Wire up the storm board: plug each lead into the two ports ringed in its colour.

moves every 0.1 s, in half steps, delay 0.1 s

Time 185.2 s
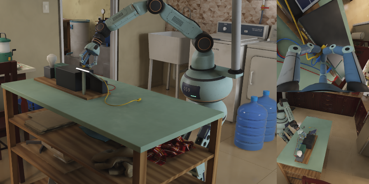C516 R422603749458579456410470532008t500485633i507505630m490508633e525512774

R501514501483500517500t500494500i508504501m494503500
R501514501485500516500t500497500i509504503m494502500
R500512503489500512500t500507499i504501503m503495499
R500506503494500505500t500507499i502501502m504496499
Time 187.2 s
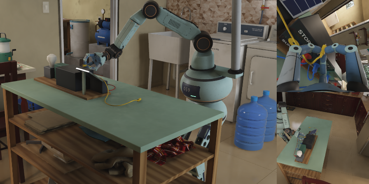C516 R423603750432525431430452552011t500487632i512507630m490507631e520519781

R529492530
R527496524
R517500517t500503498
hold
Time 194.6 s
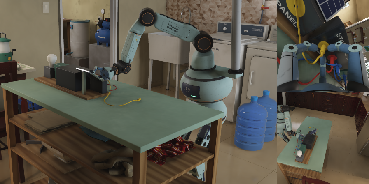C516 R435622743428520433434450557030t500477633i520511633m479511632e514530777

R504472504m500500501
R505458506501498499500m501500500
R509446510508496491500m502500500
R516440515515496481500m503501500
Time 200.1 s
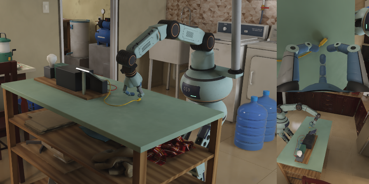C516 R501624682524585548596474499024t500480633i517510633m483510633e541541714

R512524519500492500500
R513530523500490500500
R510530520500492500500
R509526516500494500500
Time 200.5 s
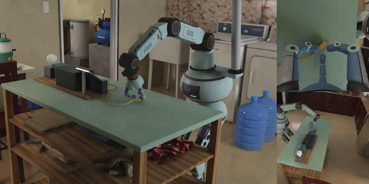C516 R503628686521585549596474504024t500480633i517510633m483510633e542538714

R504518510
R501510504
hold
hold
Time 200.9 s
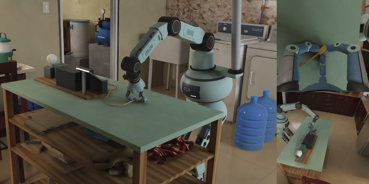C516 R504633689520585550596473507024t500480633i517510633m483510633e542537715

Rt500506500i496498500m504498500
hold
Rt500505500i496497500m504497500
Rt500504500i496497500m504497500
Rt500500499i499499499m501499499
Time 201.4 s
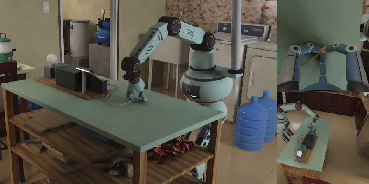C516 R504634689520585550596474507015t500486633i514508633m486508633e542537715

Rt500502498i497499498m504498497
Rt500504496i495498496m506497495
Rt500504497
Rt500505497i496498498m505495496
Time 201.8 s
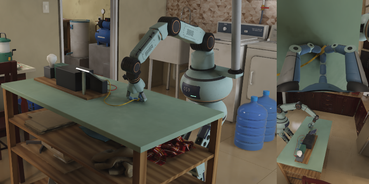C516 R504634689520585550596474507012t500486632i511506631m488508632e542537715

R499494499t500503499i500500501m503496498
R499486496i502500502m503495498
R496472490m503495497
R494464484t500503498
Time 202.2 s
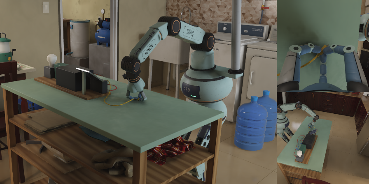C516 R504633689520585550596474507010t500487632i509505630m488508632e542537715

R494466484
R495472486
R496484490
hold
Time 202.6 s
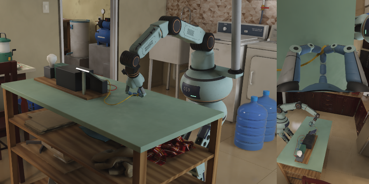C516 R503625685519585549596474507011t500486632i510505631m488508633e543536714

hold
hold
hold
R499494514499510501500t500504497i499500500m504494496
R497486532496524501500m504493496
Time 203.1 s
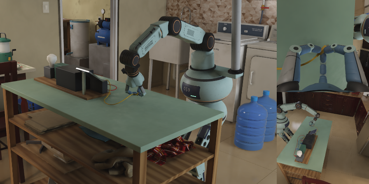C516 R503624684520585550596474507011t500486632i510505631m488508633e542537714

R494474556494544502500
R490466576494562505500
R484458591494578508500t500505497i499500500
R481456599494588508500t500506496i498499499m506493494
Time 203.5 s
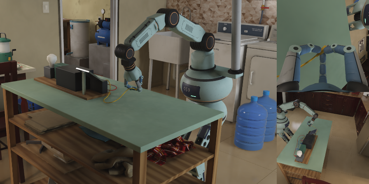C516 R502619696531587538594476477011t500486632i510506631m488507633e539525724

R474456600494594508500
R467458596495596510500i498498499m507492494
R458460591495596510500
R452464585495594510500i500500501m506492494
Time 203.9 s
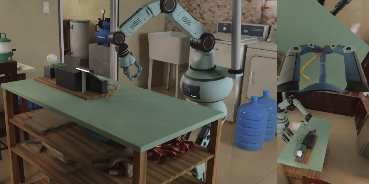C516 R497610716541591507559480421010t500486632i509505630m488507633e537507745

R444466582495596510500t500507495i499500500m507492493
R440470577495594510500
R433474570494592508500
R425474566491594508500i500500501
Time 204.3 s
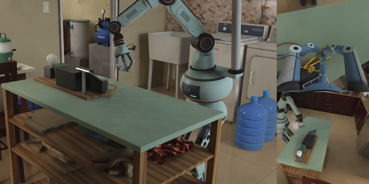C516 R485603733528593477493478403009t500486632i509505630m488507633e539498761

R414476563488594505500
R409482557486592505500
R398488548483592505500
R389490537479592503500
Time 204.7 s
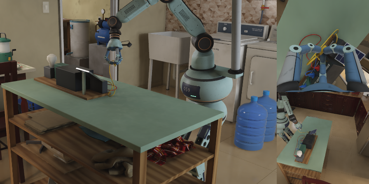C516 R465598747500591459432470433009t500486632i509505630m488507633e540495772

R384496523474588501500
R385504509472580501500
R395510496472570498500
R413512489475558498500i501500501m507491493
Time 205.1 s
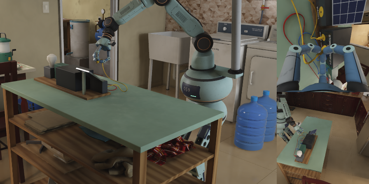C516 R439597752469583453407463496009t500486632i509505630m488507633e533501776

R437512486479542500500
R462508488487524501500
R481504490493512501500
R493502495t500505496i502501502m505494495
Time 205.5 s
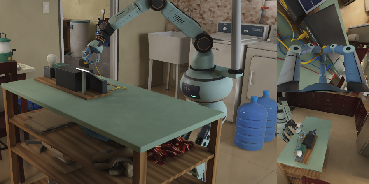C516 R424599751455576453411467532010t500486632i509505630m487507633e528507775

hold
hold
hold
R495508491510500491500
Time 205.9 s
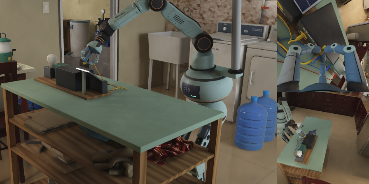C516 R423599750454575453412467534011t500486632i511506632m487507633e527508775

R491518490520500480500
R491520492517500483500
R496516498t500504498m504496497
R500510500496500504500t500501499m501499499
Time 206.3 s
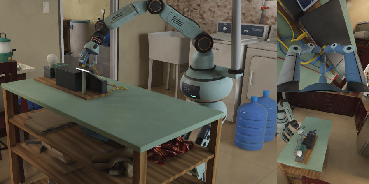C516 R422602749462584461409473531011t500486632i511506632m487507633e525512773

R503508500488500513500t500499500i501501500m499501500
R501510499483500517500t500497500i503502500m497502500
R501512501480500520500t500495500i504502500m496502500
R500510503482500519500
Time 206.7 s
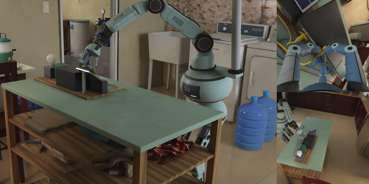C516 R422603749454576454412468534016t500484632i513507631m486509633e525511774

R500508503486500515500t500505500i501501502m504497500
R499506501491500508500t500506500i501501501m504497500
Ri501501501m504497500
Rt500500499m501500500
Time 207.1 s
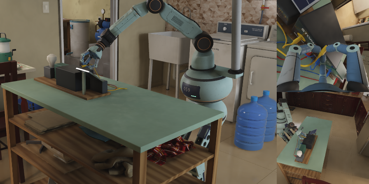C516 R422604749448567447415463537016t500486633i516509632m487508633e525511776

Rt500501499i496498499m503498498
Rt500504497i493496497m505497496
R500504500499500501500t500505497i492495496m507496495
R501504499493500507500
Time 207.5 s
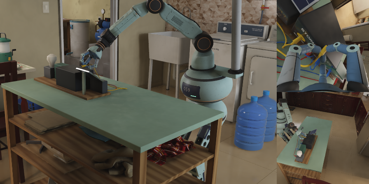C516 R422604749448567447415463537015t500487632i516509632m488507632e525511776

R503506500487498512500m506496496
R503506500479498519500i494497497
R503504500473500527500
R503504503470500529500
